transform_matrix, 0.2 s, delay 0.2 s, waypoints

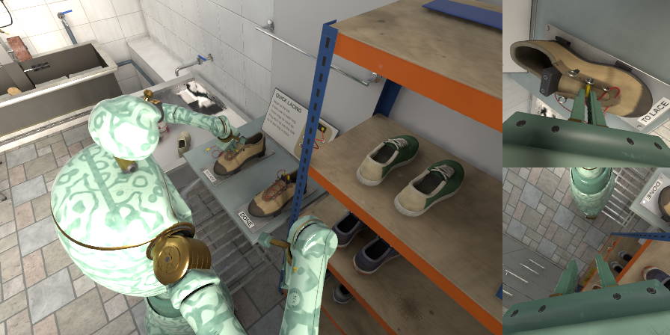R 236 -422 288, -12 12 -99, 71 71 0, 34. L 494 213 98, 36 14 -92, -91 -16 -38, 7. Base. Camera 29 -574 974, 39 54 -74, 80 -60 -2
right matrix: -0.698 0.705 -0.124 0.236 0.696 0.709 0.117 -0.422 0.170 -0.005 -0.985 0.288; gripper: 0.034
left matrix: 0.203 -0.911 0.358 0.494 -0.976 -0.161 0.145 0.213 -0.075 -0.379 -0.923 0.098; gripper: 0.007
base: 0.000 0.000 0.000

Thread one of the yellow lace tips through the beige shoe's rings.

right matrix: -0.707 0.697 -0.121 0.237 0.687 0.717 0.117 -0.422 0.168 0.000 -0.986 0.288
left matrix: 0.204 -0.912 0.357 0.496 -0.976 -0.164 0.140 0.209 -0.069 -0.377 -0.924 0.096; gripper: 0.000
base: 0.000 0.001 -0.001
